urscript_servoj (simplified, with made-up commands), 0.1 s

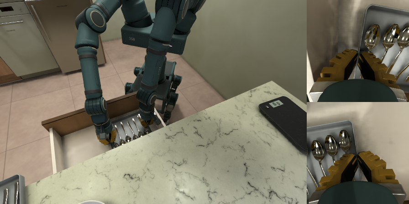R joints 7 90 14 49 -38 30 -21, 724 -51 669, 26 23 -94, 66 -75 0, 0. L joints -14 79 -18 84 -15 20 65, 580 94 669, 5 5 -100, 66 -75 0, 0. Torso joints 106. Camera 979 197 1336, -63 -12 -77, -25 97 5
right: servoj([0.1187, 1.5750, 0.2482, 0.8621, -0.6715, 0.5189, -0.3658])
right: rq_move(255)
left: servoj([-0.2408, 1.3710, -0.3161, 1.4644, -0.2686, 0.3473, 1.1371])
left: rq_move(255)
set_torso([0.106])

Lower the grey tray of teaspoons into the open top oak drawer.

right: servoj([0.1212, 1.5976, 0.2496, 0.8365, -0.6706, 0.5189, -0.3744])
left: servoj([-0.2352, 1.3933, -0.3176, 1.4454, -0.2684, 0.3410, 1.1354])
